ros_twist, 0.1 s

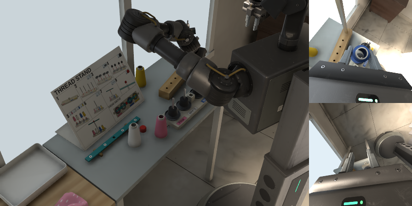R 549 -340 254, 0 0 -100, -99 -17 0, 38. L 492 42 235, 39 -52 -76, -80 -60 0, 46. Camera -676 965 1309, 63 -38 -68, -51 -86 0

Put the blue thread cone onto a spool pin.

right_twist: {linear: {x: 0.000, y: 0.000, z: 0.000}, angular: {x: 0.00, y: 0.00, z: 0.00}}
right_gripper: {position: 0.038}
left_twist: {linear: {x: -0.049, y: -0.022, z: -0.022}, angular: {x: 0.00, y: 0.00, z: 0.00}}
left_gripper: {position: 0.037}
